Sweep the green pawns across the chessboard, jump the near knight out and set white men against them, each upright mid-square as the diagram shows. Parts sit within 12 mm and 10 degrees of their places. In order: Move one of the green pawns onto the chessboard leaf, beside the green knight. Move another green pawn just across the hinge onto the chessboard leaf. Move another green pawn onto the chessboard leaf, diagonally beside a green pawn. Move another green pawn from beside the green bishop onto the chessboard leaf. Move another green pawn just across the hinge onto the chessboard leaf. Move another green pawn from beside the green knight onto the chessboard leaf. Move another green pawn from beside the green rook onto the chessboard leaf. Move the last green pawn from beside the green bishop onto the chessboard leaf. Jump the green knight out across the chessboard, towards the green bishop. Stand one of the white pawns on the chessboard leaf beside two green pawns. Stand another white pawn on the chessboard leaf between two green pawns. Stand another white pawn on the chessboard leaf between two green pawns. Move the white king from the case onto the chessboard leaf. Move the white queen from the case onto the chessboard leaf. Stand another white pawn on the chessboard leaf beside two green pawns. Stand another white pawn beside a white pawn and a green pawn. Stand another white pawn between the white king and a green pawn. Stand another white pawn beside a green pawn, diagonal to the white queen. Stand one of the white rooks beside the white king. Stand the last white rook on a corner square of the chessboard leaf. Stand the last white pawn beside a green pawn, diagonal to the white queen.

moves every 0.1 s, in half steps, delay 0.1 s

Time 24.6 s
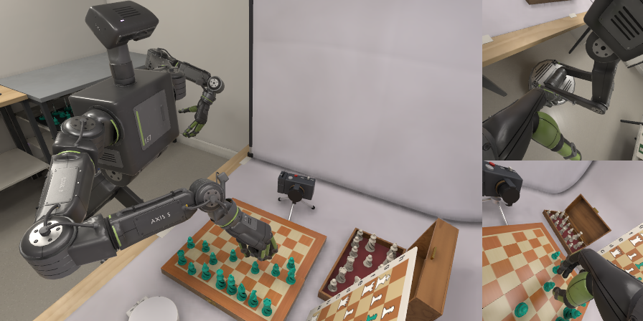C533 R507656379500600500600500491025t515527624i523567625m507567625r490540566l479539560e415608345 L434650559413548510476440576096t515512623i521394624m504394625r487393622l472396602e405591597

R501500498
hold
hold
R501516498
R503530499
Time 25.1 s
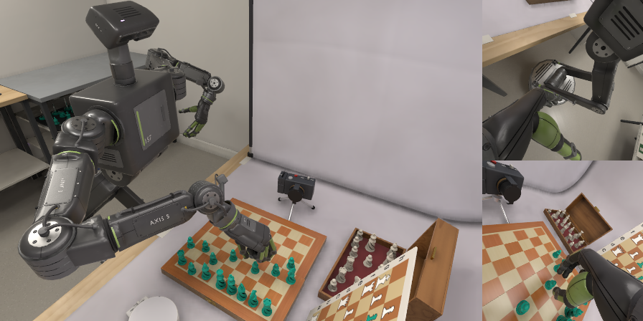C533 R507657379500600500600500491025t515527624i523567625m507567625r490540566l479539560e414609345 L434650559413548510476440576096t515512623i521394624m504394625r487393622l472396602e405592597

R503538499
R503536499
R501528498
R501520498
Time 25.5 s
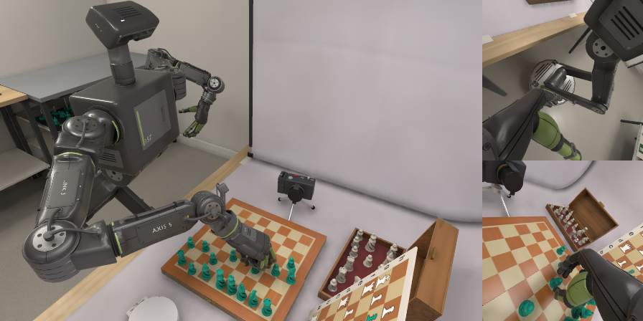C533 R507664379500600500600500491025t515527624i523567625m507567625r490540566l479539560e414612345 L434650559413548510476440576096t515512623i521394624m504394625r487393622l472396602e405592597

R500510500
hold
hold
Rt500505500i500496500m500496500
hold
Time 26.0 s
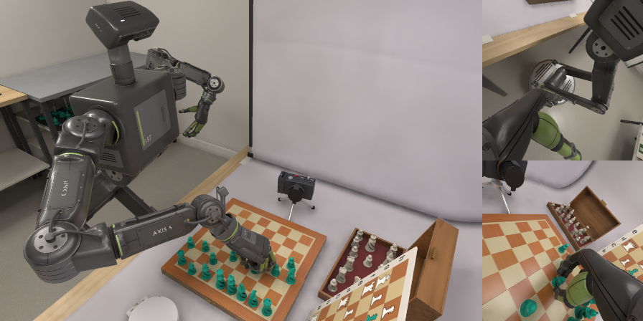C533 R507666379500600500600500491025t515527624i523567625m507567625r490540566l479539560e414613346 L434650559413548510476440576096t515512623i521394624m504394625r487393622l472396602e405591597

Rt500505500i500496500m500496500
Rt500504500i500496500m500496500
Rt500504500i500496500m500496500
Rt500504500i500496500m500496500
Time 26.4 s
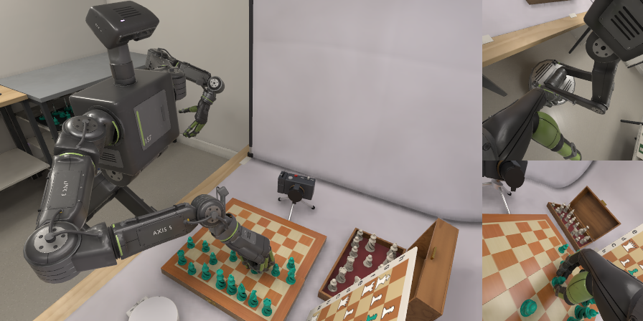C533 R507666379500600500600500491014t515533624i523562625m507562625r490540566l479539560e414613346 L434650559413548510476440576096t515512623i521394624m504394625r487393622l472396602e405591597

Rt500499500i500496500m500495500
Rt500503499i500499500m499499500
Rt500508497i500499499m499498498r500500498l500500498
Rt501510497r500500497
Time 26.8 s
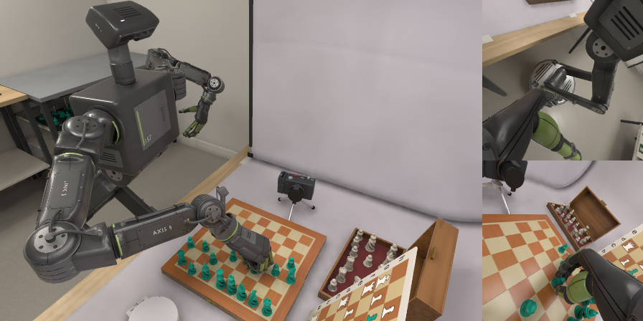C533 R507666379500600500600500491011t515533625i524559625m507558626r490540566l479539560e414613346 L434650559413548510476440576096t515512623i521394624m504394625r487393622l472396602e405591597

R501498498i499497499m500497499r500500497l501500497
R501488498t500506499i499496499r500500497
R504474502i499495499m500496499r500500497l501501497
R509462513500502500500r500500497
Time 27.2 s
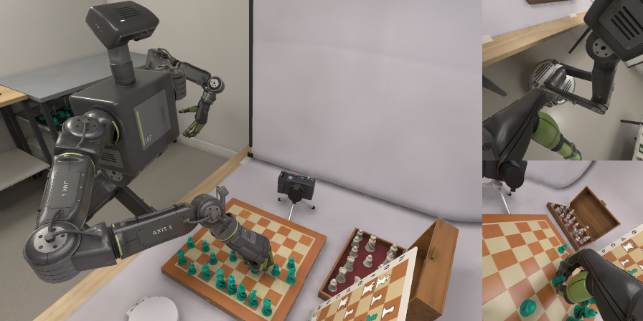C533 R507665379500600500600500491009t515536624i524560625m506559625r490540562l479539557e414612345 L434650559413548510476440576096t515512623i521394624m504394625r487393622l472396602e405592597

R518456526500508500500
R531466541500514500500t501507498i499497499r500501498l500500498
R539484552500516500500e566502520
R536504546500512500500e557506520
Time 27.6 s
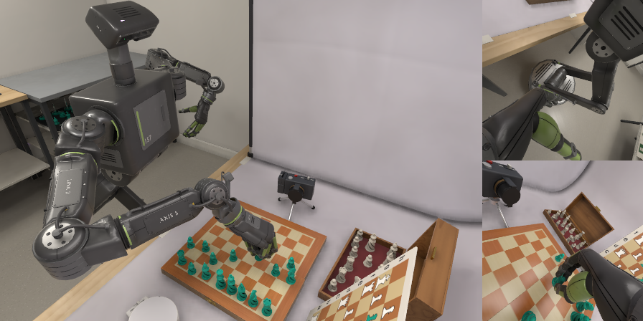C533 R510657384500600500599500485009t515535624i523559625m506559625r490541559l479540554e421611347 L434650559413548510476440576096t515512623i521394624m504394625r487393622l472396602e405591597

R525514532500510500500r499501499l500501499e540512519
R511514514
hold
hold
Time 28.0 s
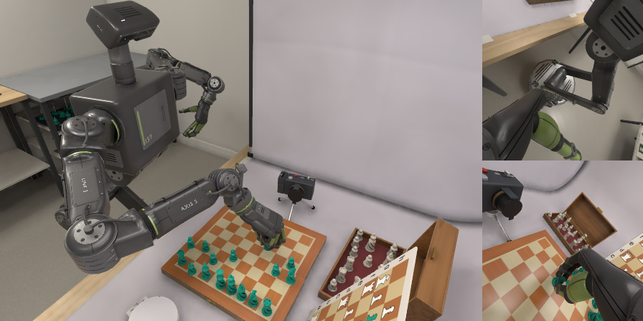C533 R516659392500600500598500478009t515535624i523560625m506559625r490542558l479541552e430613351 L434650559413548510476440576096t515512623i521394624m504394625r487393622l472396602e405591597

hold
R501512498
R502524496
R499528497
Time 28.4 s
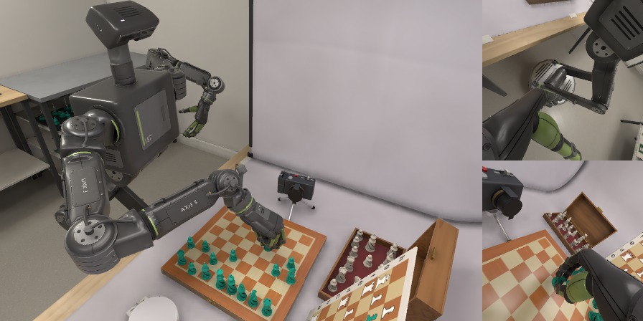C533 R516660391500600500598500478009t515535624i523560625m506559625r490542558l478541552e430614351 L434650559413548510476440576096t515512623i521394624m504394625r487393622l472396602e405591597

R499526497
R501520498
R501512498t500505498i500497499m500498499
R500506500t500502500i500499500m500499500
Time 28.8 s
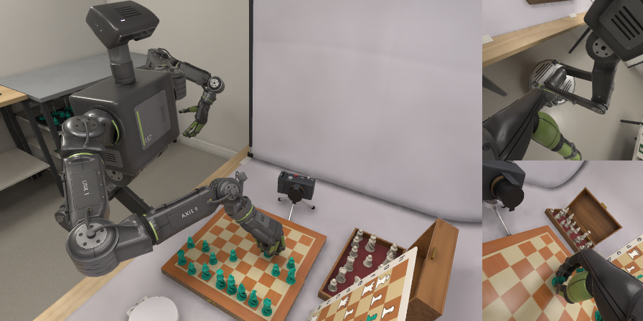C533 R516665391500600500598500478009t515535624i523560625m506559625r490542558l478541552e429616351 L434650559413548510476440576096t515512623i521394624m504394625r487393622l472396602e405591597

Rt500499500i500501500m500501500
Rt500497500i500504500m500503500
Rt500495500i500506500m500505500
Rt500492500i500507500m500508500r500500502l500500502
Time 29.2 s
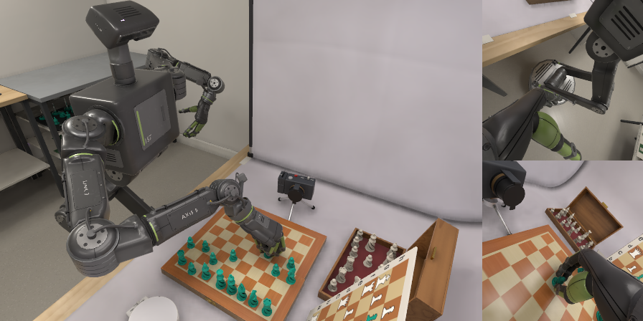C533 R516666391500600500598500478012t515533625i523561625m506560625r490542558l478541552e429616351 L434650559413548510476440576096t515512623i521394624m504394625r487393622l472396602e405591597

Rt500495500i500503500m500505500l500499503
Ri500501500r500499506
hold
Rr500499505l500500502
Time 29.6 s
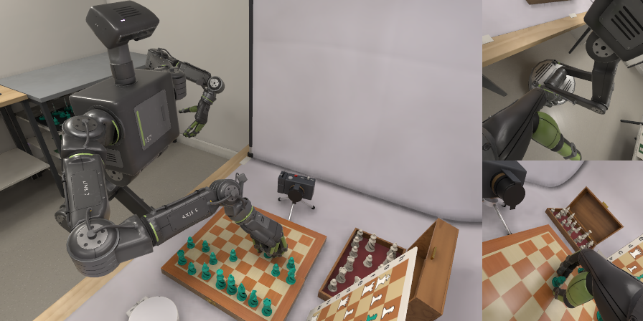C533 R516666391500600500598500478025t515527624i523567625m506567625r490541561l478540555e429616351 L434650559413548510476440576096t515512623i521394624m504394625r487393622l472396602e405591597

Rr500500502
Rr500500502
Rl501500502
R501496498
R498472499
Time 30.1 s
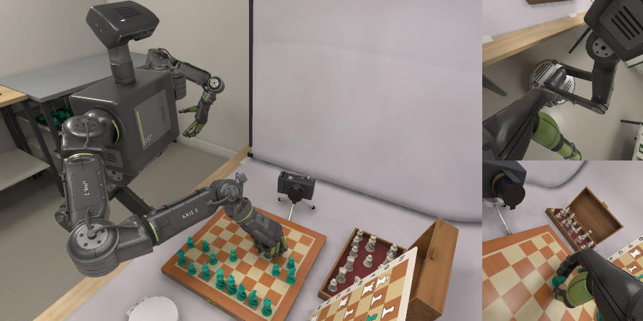C533 R516666391500600500598500478025t515527624i523567625m506567625r490540566l478540557e429616351 L434650559413548510476440576096t515512623i521394624m504394625r487393622l472396602e405591597

R490446497l500500501
R462436495500506500500
R431444491499512502500
R410466488499514502500l501499501
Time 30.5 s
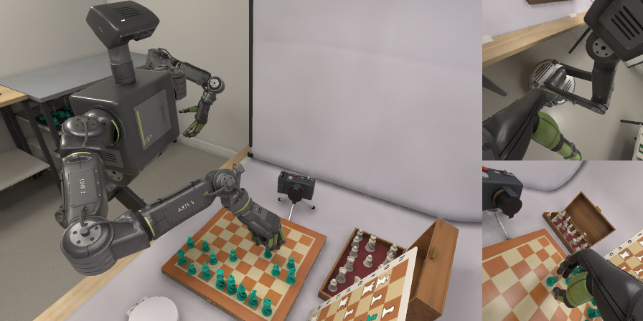C533 R513657391501600500597499477025t515527624i523567625m506567625r490540566l478540559e427613349 L434650559413548510476440576096t515512623i521394624m504394625r487393622l472396602e405591597

R409490487502514501500
R429516491502512501500e443492484
R455528492
R482520496
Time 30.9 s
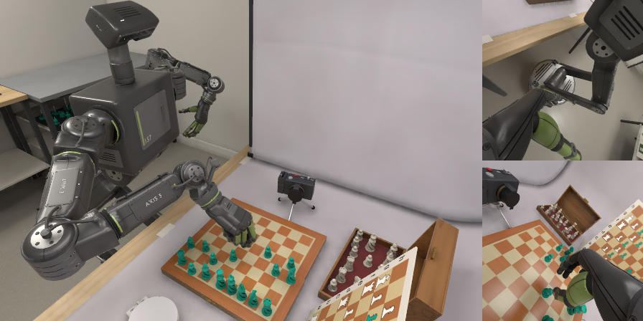C533 R495654389501600500594499467025t515527624i523567625m506567625r490540566l479539560e414610345 L434650559413548510476440576096t515512623i521394624m504394625r487393622l472396602e405591597

R496508498501502503500
hold
hold
hold
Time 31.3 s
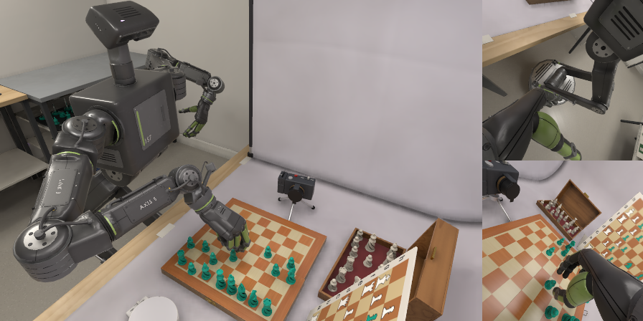C533 R492656388500600500594500466025t515527624i523567625m506567625r490540566l479539560e412610345 L434650559413548510476440576096t515512623i521394624m504394625r487393622l472396602e405592597

hold
hold
R503502499
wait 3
R502516501
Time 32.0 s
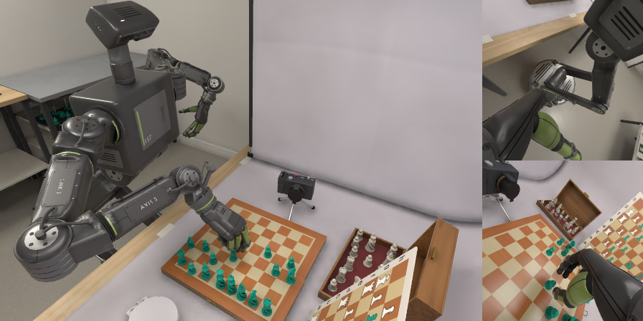C533 R492657388500600500594500466025t515527624i523567625m506567625r490540566l479539560e412610345 L434650559413548510476440576096t515512623i521394624m504394625r487393622l472396602e405592597

R502530501
R503536499
R503534499
R500528500
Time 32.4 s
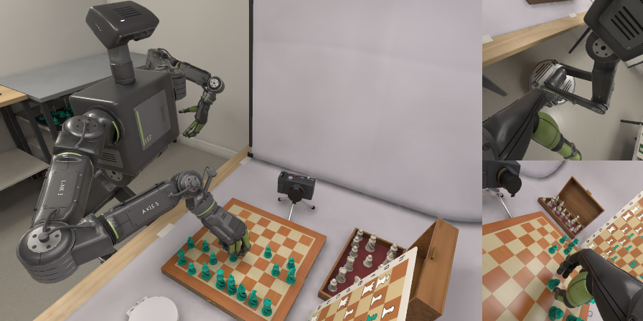C533 R492662388499600500594501466025t515527624i523567625m506567625r490540566l479539560e412612345 L434650559413548510476440576096t515512623i521394624m504394625r487393622l472396602e405592597

R500520500
R501510498
hold
hold
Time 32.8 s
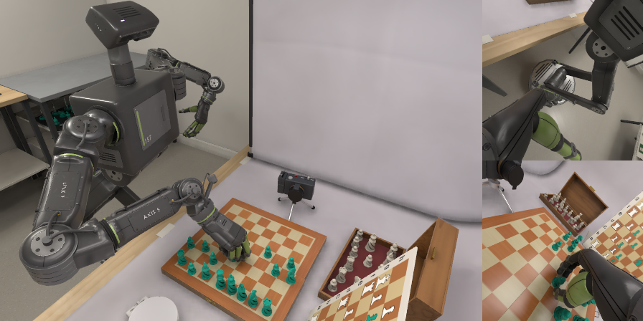C533 R492666389500600500594500466025t515527624i523567625m506567625r490540566l479539560e412614345 L434650559413548510476440576096t515512623i521394624m504394625r487393622l472396602e405592597

Rt500505500i500495500m500495500
hold
Rt500505500i500495500m500495500
Rt500505500i500495500m500495500
Rt500505500i500495500m500495500
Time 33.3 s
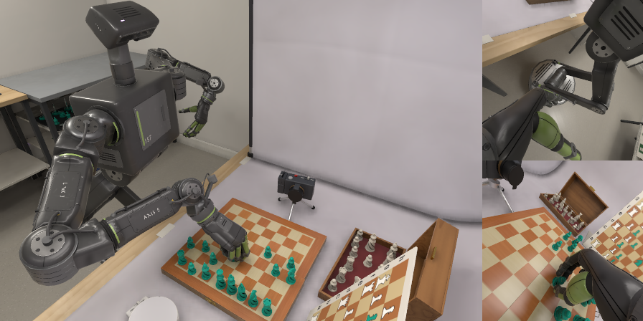C533 R492666389500600500594500466015t515532624i524562626m506562625r490540566l479539560e412614345 L434650559413548510476440576096t515512623i521394624m504394625r487393622l472396602e405592597

Rt500505500i500494500m500495500
Rt500503499i500498499m500499499
Rt501508497i499497498m500498498r500500497l500501498
R501500498t501509497m500497498l501500497
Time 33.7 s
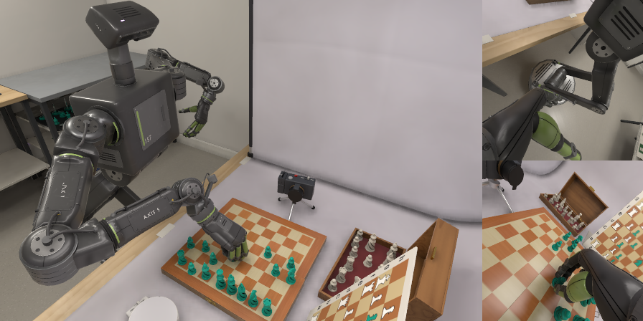C533 R492666389500600500594500466010t515533625i524558626m506558626r490540566l479539560e412614345 L434650559413548510476440576096t515512623i521394624m504394625r487393622l472396602e405592597

R503488499i499496499m500496499r500500497l501500497
R504472500i499495499r500500497l501500497
R515458510500504500500m500495498r500500497
R532454522500510500500r500500497l500500498
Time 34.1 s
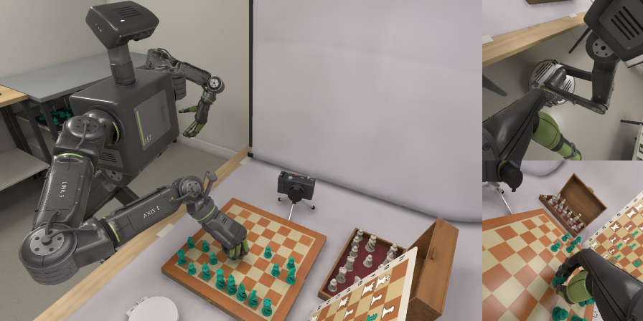C533 R493664389500600500594500466009t515535624i524559626m506559626r490540563l479539556e412613345 L434650559413548510476440576096t515512623i521394624m504394625r487393622l472396602e405592597

R553460537500518500500e588500524
R569470546500524500500r500501497l500501498
R572486550500526500500
R564504546500524500500
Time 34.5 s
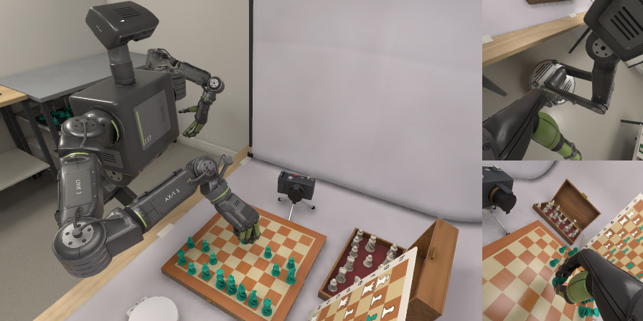C533 R503655396500600500589500455009t515534624i524559626m506558625r490540560l479540554e429613350 L434650559413548510476440576096t515512623i521394624m504394625r487393622l472396602e405592597

R546520533500518500500r500501499l500501499
R527526517498510499500
R511520505
hold
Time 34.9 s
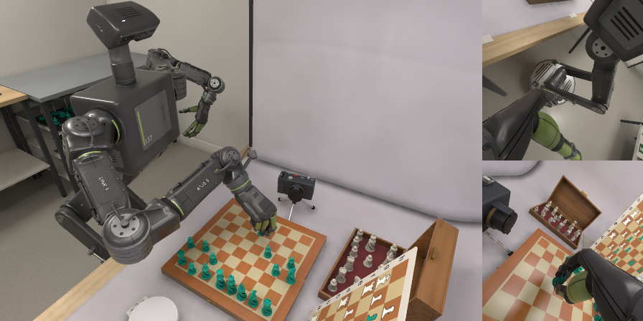C533 R513658403500600500582500443009t515534624i524559626m506558625r490541558l478541552e443617359 L434650559413548510476440576096t515512623i521394624m504394625r487393622l472396602e405592597

hold
hold
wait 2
R501512498
R501524498
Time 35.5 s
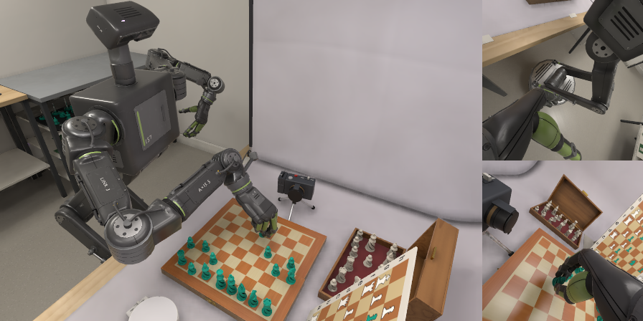C533 R513659404500600499582500443009t515534624i524559626m506558625r490542558l478541552e443618360 L434650559413548510476440576096t515512623i521394624m504394625r487393622l472396602e405592597

R500528500502500501500
R500522500
R501516498
R501512498t501506499i500497499m500497499
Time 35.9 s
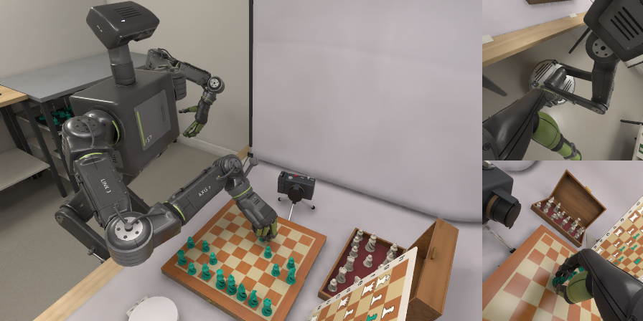C533 R513665404500600500582500443009t515534624i524559626m506558625r490542558l478541552e442620360 L434650559413548510476440576096t515512623i521394624m504394625r487393622l472396602e405592597

Rt500502500i500499500m500499500
Rt500499500i500501500m500501500
Rt500497500i499503500m500503500
Rt500495500i500505500m500505500
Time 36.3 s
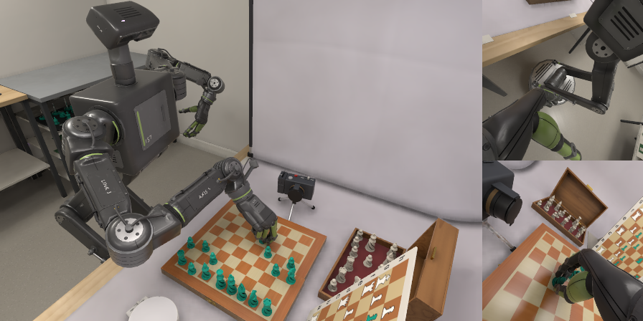C533 R513666404500600500582500443011t515533625i524559626m507559626r490542558l478541552e442621360 L434650559413548510476440576096t515512623i521394624m504394625r487393622l472396602e405592597

R499500497t500493500i500508500m500508500r500500502l500498502
Rt500496500i500506500m500505500l501498503
Ri500503500r500499506l500499505
Rl500500504
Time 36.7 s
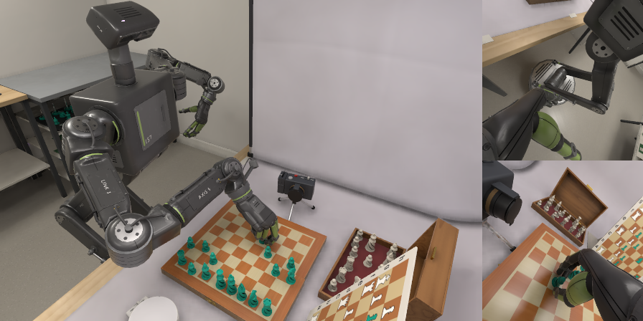C533 R513666404500600500582500443025t515527625i524567626m507567626r490541559l479539554e442621360 L434650559413548510476440576096t515512623i521394624m504394625r487393622l472396602e405592597

Rr500499505l500500503
Rr500500502
Rr500500502l500500502
hold
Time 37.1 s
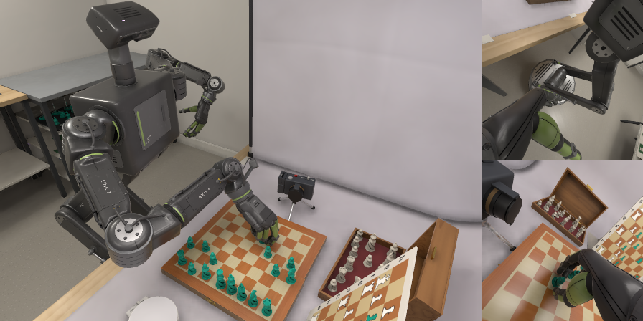C533 R513666404500600500582500443025t515527625i524567626m507567626r490540566l478539559e442621360 L434650559413548510476440576096t515512623i521394624m504394625r487393622l472396602e405592597

hold
R500476500e504482495
R495450497500498500500
R474440485500488500500
R449446471500478500500
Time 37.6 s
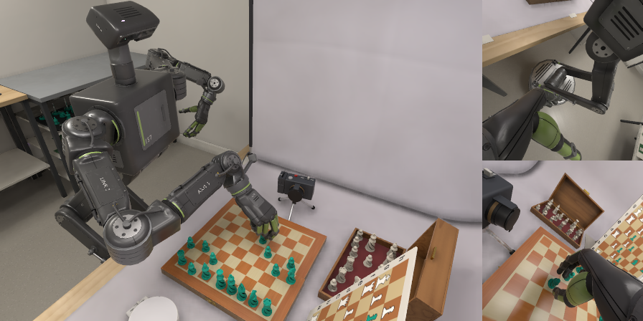C533 R512660404500600500583500444025t515527625i524567626m507567626r490540566l478539560e442618359 L434650559413548510476440576096t515512623i521394624m504394625r487393622l472396602e405592597

R431460463500472500500
R424476459500468500500
R422490458500466500500
R422496458500466500500
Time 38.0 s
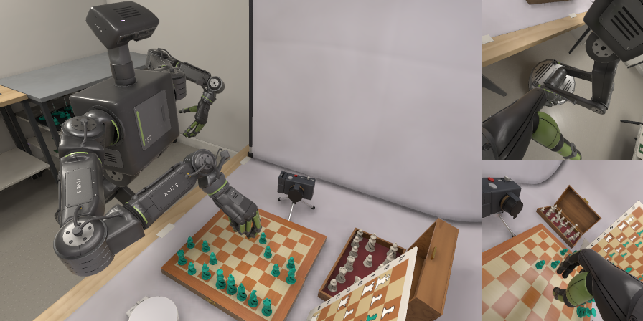C533 R498652396500600500593499463025t515527625i524567626m507567626r490540566l478539560e426612349 L434650559413548510476440576096t515512623i521394624m504394625r487393622l472396602e405592597

R424506459502466501500
R430512462502468501500
R448520471500476500500
R467526480499486502500
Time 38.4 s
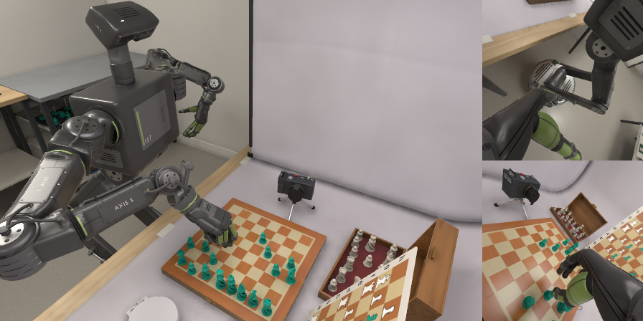C533 R482654388501600500599499487025t515527625i524567626m507567626r490540566l478539560e400606343 L434650559413548510476440576096t515512623i521394624m504394625r487393622l472396602e405592597

R486518491501494503500
R497508496
R501500498500500500500
hold
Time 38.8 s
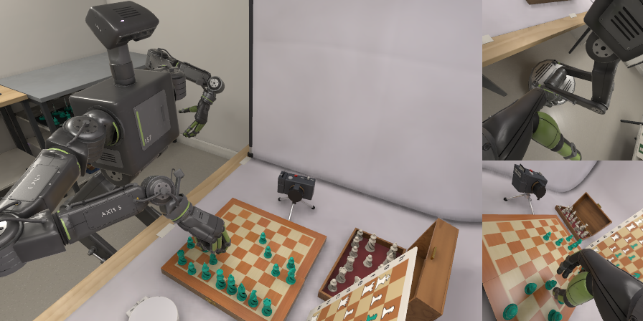C533 R479657386500600500600500491025t515527625i524567626m507567626r490540566l478539560e392604343 L434650559413548510476440576096t515512623i521394624m504394625r487393622l472396602e405592597

hold
R503500499
hold
hold
R503514499
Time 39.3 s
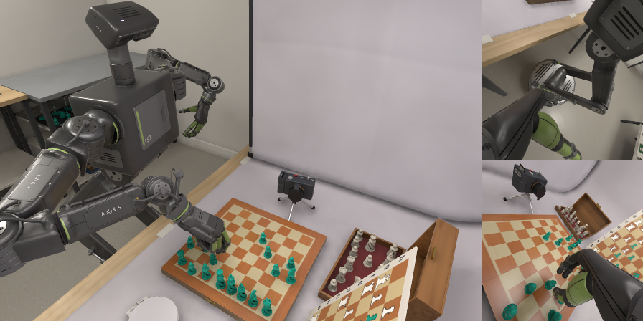C533 R479657386500600500600500491025t515527625i524567626m507567626r490540566l478539560e392604343 L434650559413548510476440576096t515512623i521394624m504394625r487393622l472396602e405592597

R503528499
R501536498
R500532500
R502526501
